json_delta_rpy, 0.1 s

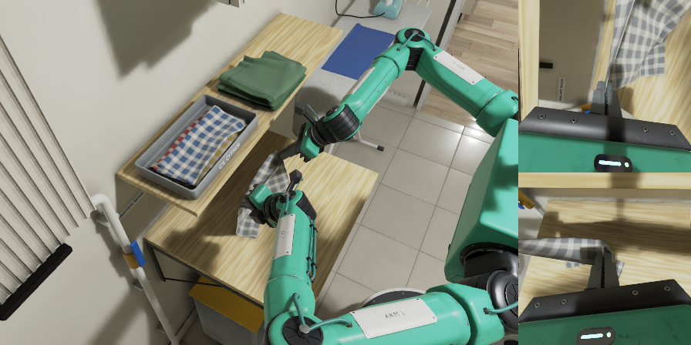R 628 -23 218, 65 19 -74, 28 -96 0, 2. L 635 182 217, 75 -20 -63, -65 -3 -76, 2. Base. Camera 285 716 1110, 32 -55 -77, -87 -50 -1

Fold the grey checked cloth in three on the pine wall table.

{"right": {"position": {"x": -6.8, "y": -0.1, "z": -8.2}, "rotation": {"roll": -0.3, "pitch": 0.3, "yaw": 0.2}, "grip": 0.04}, "left": {"position": {"x": -6.9, "y": 0.2, "z": -8.7}, "rotation": {"roll": 0.0, "pitch": 0.7, "yaw": 0.2}, "grip": 0.00}}
